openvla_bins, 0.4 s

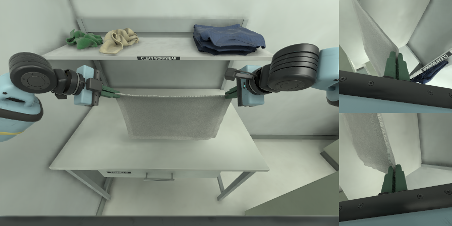R 222 -67 453, -12 10 99, 0 -99 11, 3. L -199 -69 453, 51 10 86, 0 -99 12, 3. Base. Head 0 43. Camera 1414, 0 -73 -68

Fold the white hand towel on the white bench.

128 129 128 128 128 128 0 128 129 128 128 128 128 0 128 128 128 128 128
